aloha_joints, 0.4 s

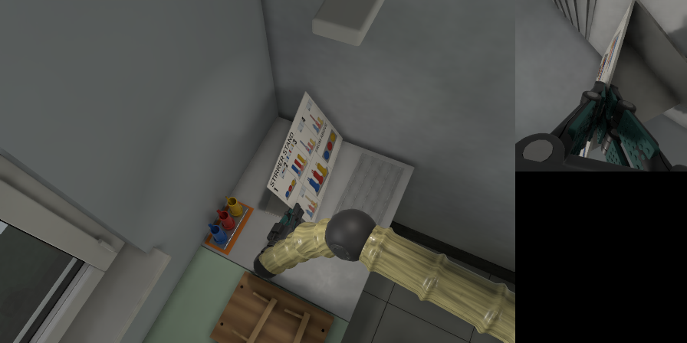R joints 92 5 13 69 83 89 125, 826 -409 106, 4 -98 -19, 86 13 -50, 4. Torso joints 802. Base. Camera 528 32 1467, 33 -34 -88, -86 -49 -13
[1.599, 0.095, 0.232, 1.201, 1.442, 1.557, 2.187, 0.03, 0.802, 0.000, 0.000, 0.000]

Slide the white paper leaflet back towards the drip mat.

[1.601, 0.093, 0.235, 1.205, 1.444, 1.560, 2.190, 0.00, 0.802, 0.000, 0.000, 0.000]
